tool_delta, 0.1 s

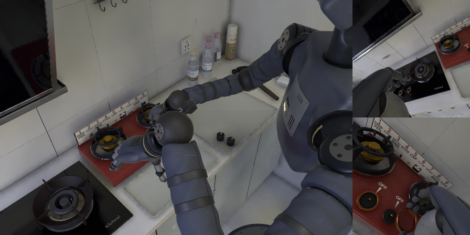R -98 895 921, 1 100 0, -75 0 66, 43, tips 15 16 124, 24 74 126, 6 73 125, -10 43 56, -22 42 51. L -100 590 462, 0 100 0, 88 0 -48, 96, tips 15 12 123, 21 -106 124, 4 -106 125, -13 -107 122, -28 -104 102. Base. Camera 1026, -2 67 74, 100 3 0

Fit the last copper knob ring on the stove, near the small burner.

R520508526500501494485t502515497i499492499m500493498r500499500l501500500 L500500500 B500500500
